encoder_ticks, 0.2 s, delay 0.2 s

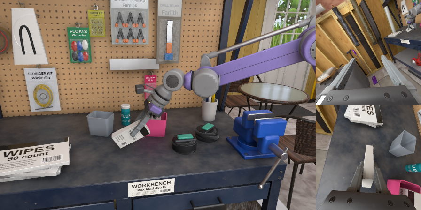R joints 70 33 112 11 53 152, 254 -844 92, 27 -51 -81, -72 -67 18, 25. L joints 23 -28 111 89 77 62, 342 77 287, 58 -81 -7, -76 -51 -41, 80. Torso joints 319. Camera 847 -347 483, -78 -52 -35, -56 83 2
2839,2427,3318,2168,2652,3779,25,2312,1735,3315,3063,2927,2752,80,319

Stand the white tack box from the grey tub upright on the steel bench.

2815,2450,3213,2094,2807,3737,25,2313,1735,3316,3063,2928,2753,80,319
